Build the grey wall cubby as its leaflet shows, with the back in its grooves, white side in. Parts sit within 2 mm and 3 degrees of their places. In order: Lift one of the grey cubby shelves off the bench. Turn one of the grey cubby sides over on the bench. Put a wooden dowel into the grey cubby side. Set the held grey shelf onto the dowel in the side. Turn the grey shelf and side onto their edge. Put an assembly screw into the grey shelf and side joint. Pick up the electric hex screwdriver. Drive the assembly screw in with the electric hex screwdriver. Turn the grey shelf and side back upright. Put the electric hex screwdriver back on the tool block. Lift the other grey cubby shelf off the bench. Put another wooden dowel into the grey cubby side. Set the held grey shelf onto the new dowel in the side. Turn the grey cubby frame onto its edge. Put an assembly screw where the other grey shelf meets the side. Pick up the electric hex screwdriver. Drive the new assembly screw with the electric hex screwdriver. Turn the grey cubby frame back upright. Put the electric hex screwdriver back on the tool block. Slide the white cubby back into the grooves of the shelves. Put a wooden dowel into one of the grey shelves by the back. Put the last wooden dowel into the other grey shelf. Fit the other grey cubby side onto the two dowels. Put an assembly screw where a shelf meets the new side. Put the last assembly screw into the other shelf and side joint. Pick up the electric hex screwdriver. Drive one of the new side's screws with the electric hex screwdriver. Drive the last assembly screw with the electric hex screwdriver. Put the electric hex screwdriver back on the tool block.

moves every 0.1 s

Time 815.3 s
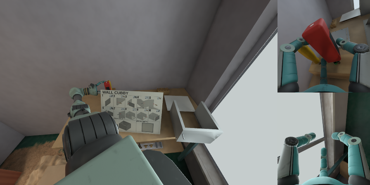C540 R598677186572569490446565553049t500467647i528516647m471517646e599607146 L434619408590512541542496409072t500544647i539478646m462478646e420600327 E555540

Lt500495500i496502500m504502500
Lt500495500i496502500m504502500
Lt500495500i496502500m504502500
Lt500501500i496502500m504502500
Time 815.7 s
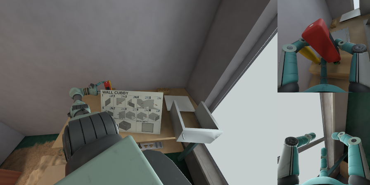C540 R598677186572569490446565553049t500467647i528516647m471517646e599607146 L434619408590512541542496409064t500540647i535480646m466480646e420600327 E555540

Lt500501500i496502500m504502500
Li496502500m504502500
Li496502500m504502500
Li496502500m504503500
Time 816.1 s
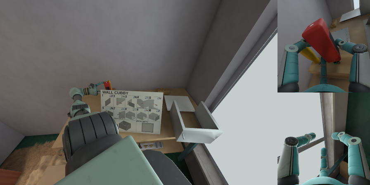C540 R598677186572569490446565553049t500467647i528516647m471517646e599607146 L434619408590512541542496409059t500542647i531482646m470483646e420600327 E555540

Li496502500m504502500
Li496502500m504502500
Li496502500m504502500
Li496502500m504503500
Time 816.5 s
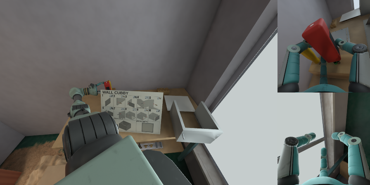C540 R598677186572569490446565553049t500467647i528516647m471517646e599607146 L434619408590512541542496409053t500542647i526484646m474484647e420600327 E555540

Li496502500m504503500
Li496503500m504503500
Li496503500m505503500
Li496503500m505504500
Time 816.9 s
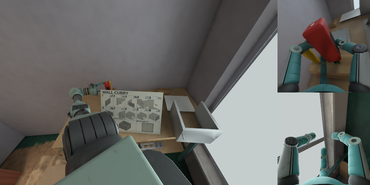C540 R598677186572569490446565553049t500467647i528516647m471517646e599607146 L434619408590512541542496409048t500543647i523487647m477486647e420600327 E555540

Li501500500m505504499
Li501500500m506504499
Lm506504499
Lt500499500m506504499
Lm506505499
Lm506505499
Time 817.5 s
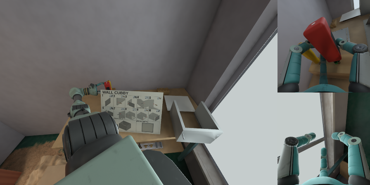C540 R598677186572569490446565553049t500467647i528516647m471517646e599607146 L434619408590512541542496409046t500544647i523487647m482488648e420600327 E555540

Lm506505499
Lm507506499
Lt500499499m507506498
Lm508506498
Lt500499499m508506498
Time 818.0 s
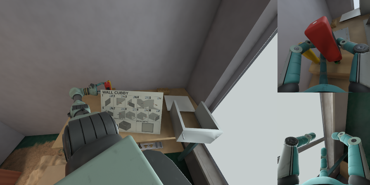C540 R598677186572569490446565553049t500467647i528516647m471517646e599607146 L434619408590512541542496409044t500546647i523487647m485490648e420600326 E555540

Lt500499500m507506498
Lm508506498
Lt500499500m508507498
Lt500499500
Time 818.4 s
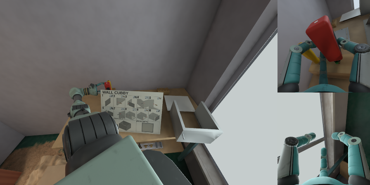C540 R598677186572569490446565553049t500467647i528516647m471517646e599607146 L434619408590512541542496409042t500547647i523487647m490492649e420600326 E555540

Lt500491499i489506496m513510492
Lt500470492i469518480m532521471
Lt500453481i456525459m542527446
Lt500450476i462522459m540528441
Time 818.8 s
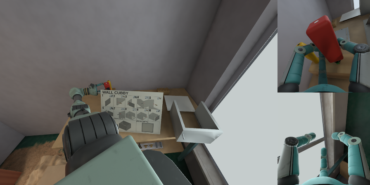C540 R598677186572569490446565553049t500467647i528516647m471517646e599607146 L434619408590513541542496409026t500545647i510493641m499494644e420600326 E555540

Lt500449475i464522462m538528446
Lt500450475
Li465522462m537529447
Lm537529446
hold
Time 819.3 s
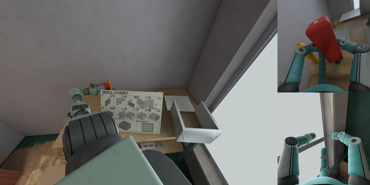C540 R598677186572569490446565553049t500467647i528516647m471517646e599607146 L434619408590512541542496409025t500544646i509493641m500493644e420600326 E555540

hold
R504503501502502500500 L499494498
R508507503505505499500 L499490498
R517515506510509498500 L499478498
R524522508515513498500 L499466498
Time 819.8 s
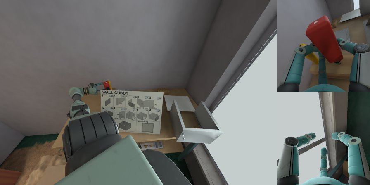C540 R599679187572568489448563558049t500467647i528516647m471517646e599607147 L434617408590513541542496409025t500544646i509493641m500493644e420600326 E555540

R530527510518516498500 L499455497
R532529511519518498500 L499448496
R528525510516515498500 L501447496501501500500
R521519508513512498500 L504449495502502500500i465522461m537530447
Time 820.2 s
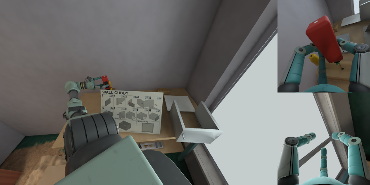C540 R609688191572568489463551577049t500467647i528516647m471517646e601607151 L434602407590513541542496409026t500544646i509493641m500493644e416600323 E555540

R513511505508507499500e504501508 L515452493505505501500
L526454489508508502500
L538456485511512503500
L547457481512514504500
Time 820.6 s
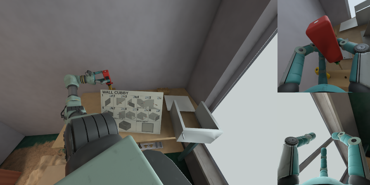C540 R612690192572568490467548581049t500467647i528516647m471517646e602607152 L440590405593512536536503407026t500544646i509493641m500493644e415599322 E555540

L552458478513516504500e508502506
L554458475514516504500e509501508
L555459473514517505500e510500509
L555459471514517505500
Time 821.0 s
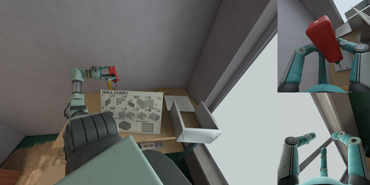C540 R612690192572568490467548581049t500467647i528516647m471517646e602607153 L458577397597513521518519403025t500544646i509493641m500493644e417600324 E555540

L554460468514517505500m536531448
L554461466514517505500
L553462463514517505500
L553465461514518506500
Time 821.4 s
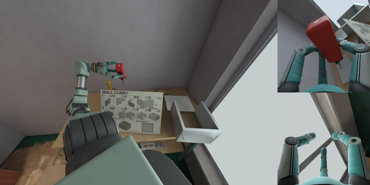C540 R612690192572568490467548581049t500467647i528516647m471517646e602607153 L474566387598517506500534406025t500544646i509493641m500493644e419598327 E555540

L553466459514518505500e508488517
L552469457514519505500e509487518
L551471454513519505500e510487518
L549474452513519505500
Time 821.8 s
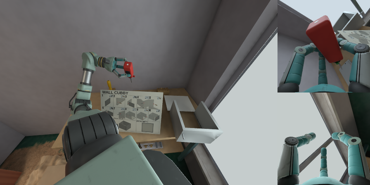C540 R611690192572568490467548581049t500467647i528516647m471517646e601607153 L490557374597523490480546414025t500544646i509493641m500493644e421594332 E555540

L548476449513519504500
L547479447513519504500
L547482446514519503500
L546484444514519502500
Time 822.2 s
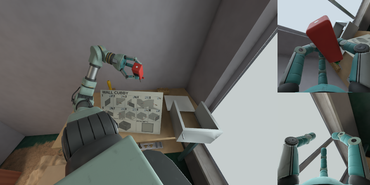C540 R611691192572568490467548581049t500467647i528516647m471517646e601608153 L505552359592529475462556426025t500544646i509493641m500493644e423589337 E555540

L545487443513519501500m535532449e514483519
L545488443513518500500e516482520
L544490444513516499500
L541491447512514498500
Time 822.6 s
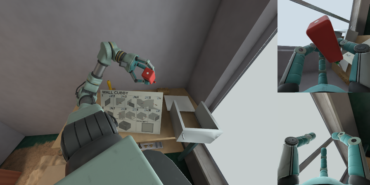C540 R611690192572568490467548581049t500467647i528516647m471517646e601608153 L518549342586534462449565443025t500545646i509494641m500494644e427583343 E555540

L534493456510511498500
L525494467507508498500
L515495480505505498500
hold
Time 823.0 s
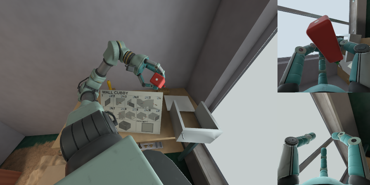C540 R611690192572568490467547581049t500467647i528516647m471517646e601608153 L526548332583536458446570453025t500545646i509494641m500494644e430578347 E555540

hold
Lt500450475m534532450
hold
hold
B500500501
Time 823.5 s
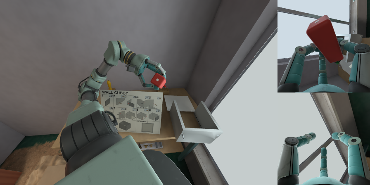C540 R611690192572568490467547581049t500467647i528516647m471517646e601608153 L526547332583536458446571454025t500545646i509494641m500494644e430577347 E555540

B499498506
B497496513
B495493520
Lm534532451 B494490527
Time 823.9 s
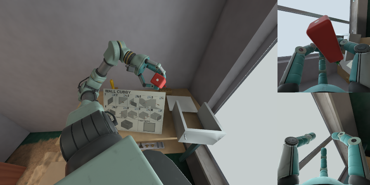C540 R611690192572568490467548581049t500467647i528516647m471517646e601607152 L526547331583535458446570454025t500545646i509494641m500494644e430577347 E555540

B493487534
B491485541
B490483547
B489481553
